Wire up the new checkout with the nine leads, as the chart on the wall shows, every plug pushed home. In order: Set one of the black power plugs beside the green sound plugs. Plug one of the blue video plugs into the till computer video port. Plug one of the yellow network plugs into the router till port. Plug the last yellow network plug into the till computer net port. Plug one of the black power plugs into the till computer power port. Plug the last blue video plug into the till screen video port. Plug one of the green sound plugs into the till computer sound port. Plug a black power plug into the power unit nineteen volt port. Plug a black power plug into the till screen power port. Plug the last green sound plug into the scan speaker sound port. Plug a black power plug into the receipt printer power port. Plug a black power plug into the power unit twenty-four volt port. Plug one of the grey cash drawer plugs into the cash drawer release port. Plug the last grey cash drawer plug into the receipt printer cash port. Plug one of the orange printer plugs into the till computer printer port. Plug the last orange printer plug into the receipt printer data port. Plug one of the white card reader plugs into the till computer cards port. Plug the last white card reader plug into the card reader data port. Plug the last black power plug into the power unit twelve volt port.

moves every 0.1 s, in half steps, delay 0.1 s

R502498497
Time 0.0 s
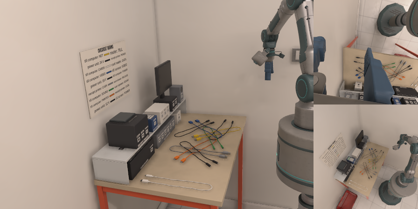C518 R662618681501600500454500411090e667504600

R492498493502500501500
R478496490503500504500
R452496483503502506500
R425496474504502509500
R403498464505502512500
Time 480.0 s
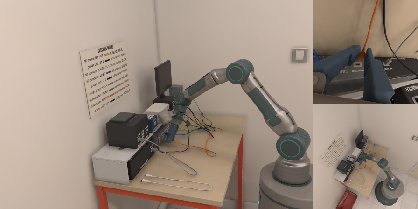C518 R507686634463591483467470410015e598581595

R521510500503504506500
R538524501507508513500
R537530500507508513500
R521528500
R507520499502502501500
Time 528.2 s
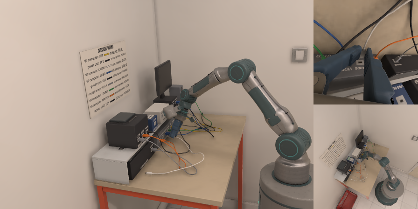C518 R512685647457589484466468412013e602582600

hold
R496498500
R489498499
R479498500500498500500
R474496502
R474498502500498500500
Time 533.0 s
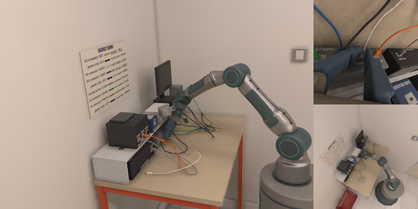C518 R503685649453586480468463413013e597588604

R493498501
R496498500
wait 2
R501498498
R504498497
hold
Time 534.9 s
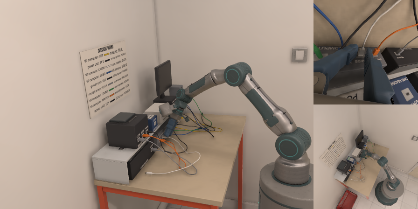C518 R505681650453586480468462413022e599585603

R543464489501498498484
R560460478
R578450470
R588438464500500500500
R580422467
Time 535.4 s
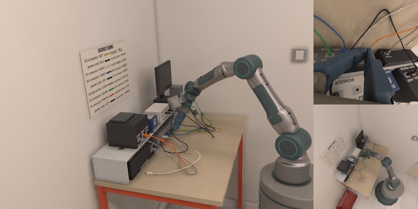C518 R522669644453586480469463413002e613574595

R557404472502496497500
R526402469501492494500
R499412456503490490500
R479438431505486487500
R466466405508480486500
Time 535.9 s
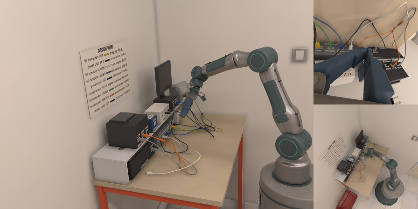C518 R527648634459589480473467410002e621567583

R461488389509476484500
R460496382509476484500
R459498381510478485500
R459498381510478485500
R459498381510478485500
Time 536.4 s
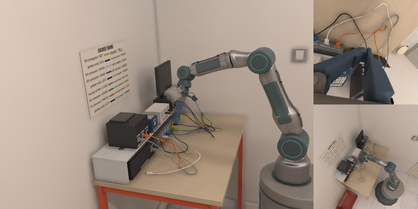C518 R516647604476596483488479403002e615566573

R460498382510480485500
R459498384512480486500
R459498384511480488500
R459502388511480488500
R459504393511480488500
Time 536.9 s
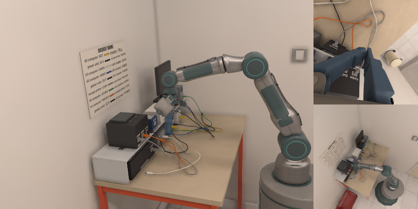C518 R505647574491599491504492400002e603570564

R457520412510482490500
R457544442508486493500
R455572475505492496500
R453594502504494497500
R457608515503496499500
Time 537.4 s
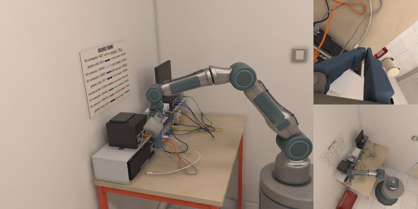C518 R492661561499600499515499401002e587581558

R462608520503496499500
R471592516502498501540
R481570510500498500540
R493540505499500502540
R500516504499500502540
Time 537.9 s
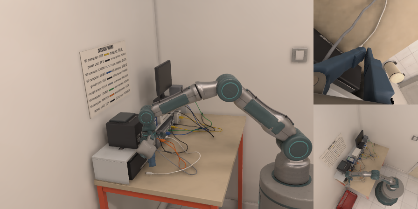C518 R485683564500600501517501401019e576590559

R503504504499500502526
hold
R503496499498500499500
hold
hold
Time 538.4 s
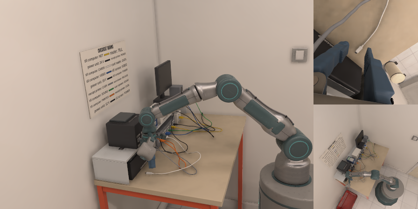C518 R485684564500600501516501401045e576590559

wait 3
R503498502
R503498504
hold
R503498504
hold
hold
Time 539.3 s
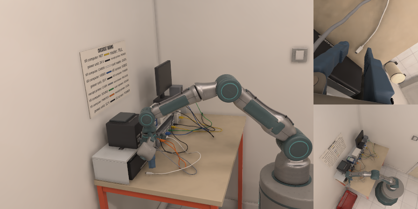C518 R485684564500600501517501401045e576590559

R509506505498496499460
R516518509498492499460
R524532515498488499460
R524540518497488501477
R519538515497492501500
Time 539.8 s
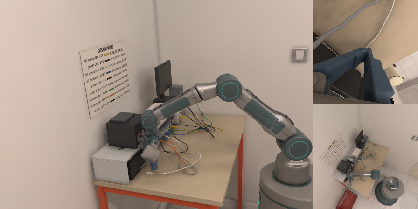C518 R489690567500600502525502403000e577589560

R511532509496496500500
R506522506
R503514504
hold
hold
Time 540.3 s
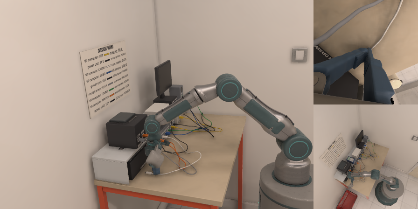C518 R489694567499600502527502404000e576590560

hold
R506502501
R509502500
R518502492495498497500
R530502483497494498500
R544502474497488498500
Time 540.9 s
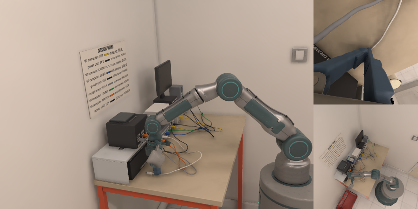C518 R492694566500600501528501404000e578588560

R552502467498484499500
R555500467498480499500
R556502469498476499500
R555502471498472499500
R557500472499472497500
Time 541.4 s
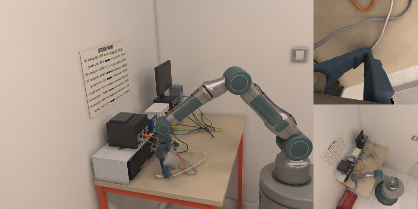C518 R505694558499600501546501411000e587580557

R557502472499470497500
R555502476499470497500
R555500476498468499500
R557500476499468497500
R557502479501468498500
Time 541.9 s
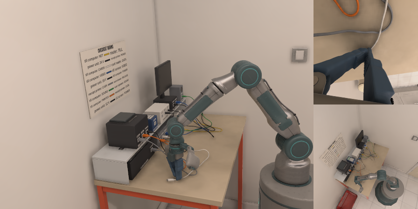C518 R518694551500600500569500428000e596574554

R556502481501466498500
R556500481498464499500
R555502483498464499500
R557502484501466498500
R559500485501466498500
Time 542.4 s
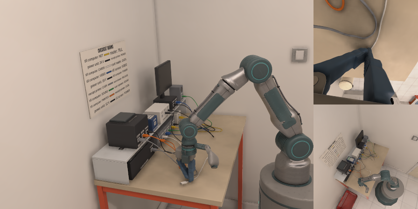C518 R531694546499600501588501452000e605569552

R560500487499466497500
R559502492499466497500
R557500495501466498500
R559500496501468498500
R562502500498470499500
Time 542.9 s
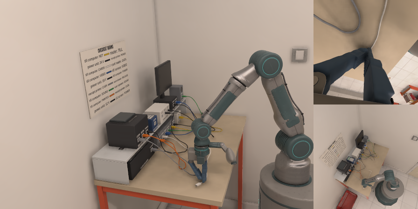C518 R545694544500600501598501481000e615565552

R562502504498470499500
R560502511501472498500
R560502515501474498500
R559502521501476498500
R557502529501478498500
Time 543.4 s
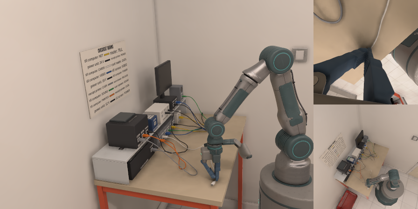C518 R560694547499600500600501506000e626562554

R551502535501480498500
R546502541501482498500
R537502541501486498500
R527502533501492498500
R518500521501496498500
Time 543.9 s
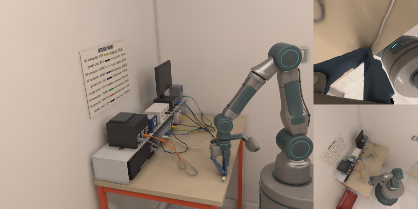C518 R570694556500600500598500520000e634560556

R509502512
hold
hold
hold
hold
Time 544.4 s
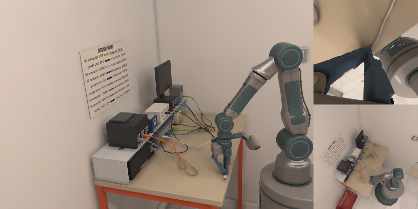C518 R571694557500600500598500520000e635560556

hold
hold
hold
hold
R502494501
R502488501502500501540
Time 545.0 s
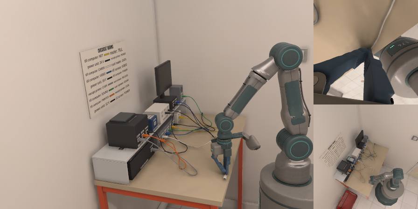C518 R571694557501600500598499520000e635560556

R503482499502504501500
R506478494501510498500
R508482486499524497500
R512490479500536496500
R514496476500544496500
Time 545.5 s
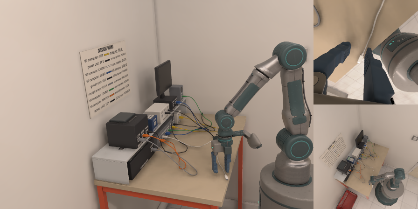C518 R572690555502600501600498504040e638559556

R515498474498544495500
R512498479498534495500
R508496486499522497500
hold
hold
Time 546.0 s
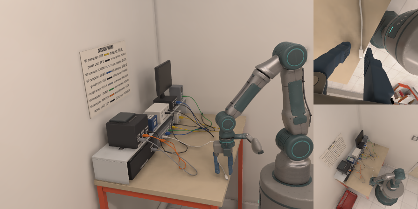C518 R574690550505600500597495478040e638559555

hold
R503506495500512500489
R503516490500522500500
R503522490500522500500
R502524492500516500500
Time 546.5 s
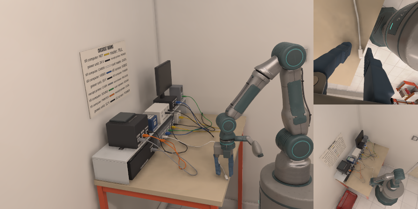C518 R574694548505600499594495466029e636560555

R502518497
R500512500
R497506501
R496506503
hold
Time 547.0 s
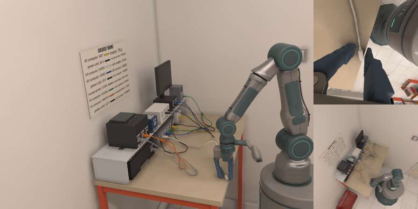C518 R573696548505600499593495464027e632560555

R499504502498500499500
hold
hold
R502508501
R502510501
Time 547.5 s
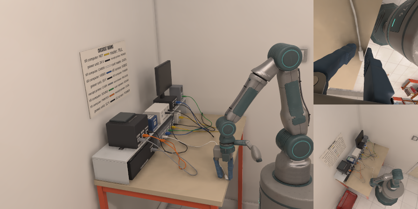C518 R573696548504600498593495464027e633560555

R503510502
R503512502499500497494
hold
hold
R503512502
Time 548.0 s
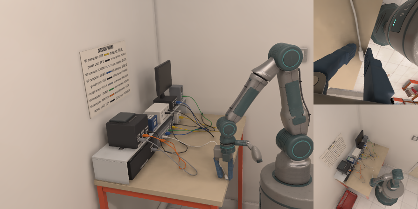C518 R573696548503600499593496464026e633560555

R503512502500500496490
hold
R503508499
R503508499498500499500
hold
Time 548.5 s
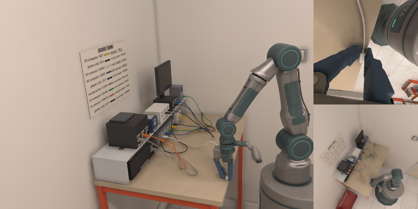C518 R573697549504600499593496464015e632560555

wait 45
R503508499499500497497
hold
hold
R503508499499500497509
hold
hold
hold
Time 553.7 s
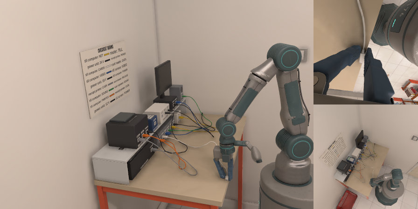C518 R573697549504600499593495464014e632560555

hold
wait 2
R503508499500500500490
hold
hold
R503508499499500497500
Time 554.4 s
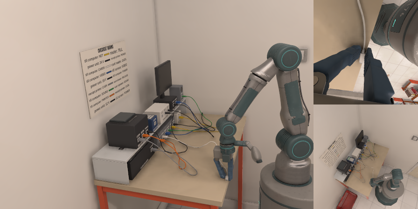C518 R573697549504600499593496464012e632560555

R503506499499500497494
R503506499500500500494
R503506499500500500494
hold
hold
hold
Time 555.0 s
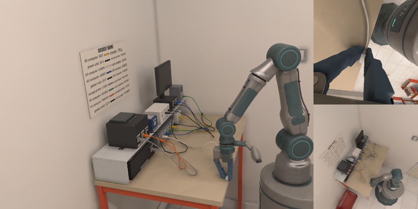C518 R573697549505600498593495464011e631560555

hold
R502498501
R502486501
R499464506500502500500
R490442513502508501500
R475428529500518500500
R458426547500530500500
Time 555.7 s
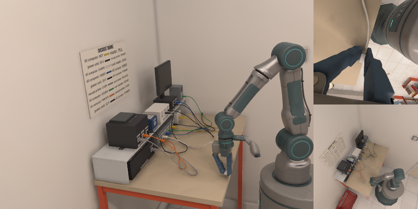C518 R571687551505600498591495458011e638559556

R443426565499540497500
R436428574501546498500
R431428578501548498500
R431426578501548498500
R429426578500548500500
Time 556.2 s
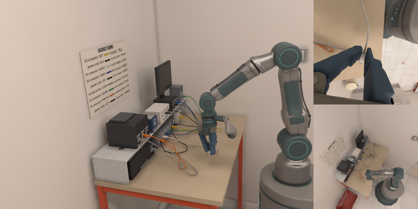C518 R552666572506600494563492423011e634560559

R429426578502548501500
R431426578502548501500
R429430579500548500500
R426440580500550500500
R424454584500550500500
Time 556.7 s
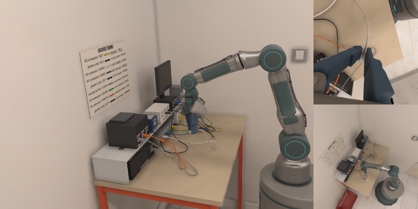C518 R535650591503600492528491404011e621563566

R422470587500552500500
R416488593500552500500
R409506598499556502500
R406520599501556503500
R415536588501548503500
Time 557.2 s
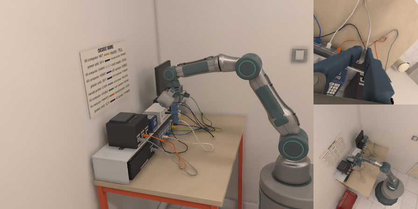C518 R513649615499599490480490403011e599576581

R431546571501536503500
R457538545501522503500
R480520519
R495506502
hold
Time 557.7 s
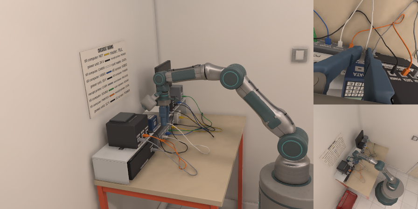C518 R503656626496599490463490408011e589585588

hold
hold
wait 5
R502498497
hold
hold
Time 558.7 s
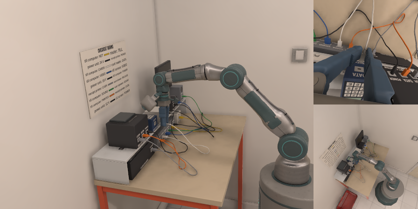C518 R502657625497599490463490408011e589585588

hold
R496496503
R489494503
R482496504
R479498504500498500500
R485500503
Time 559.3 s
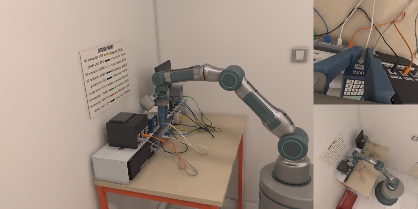C518 R499656626497599490463490407011e586588589

R492502502
R496500500
R497498501
R497500501
R496500503
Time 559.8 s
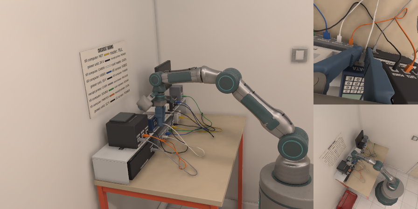C518 R497657627497599490464490407011e584590590

hold
hold
R495498502499500502500
R494498503496500503500
R491498504495500504500
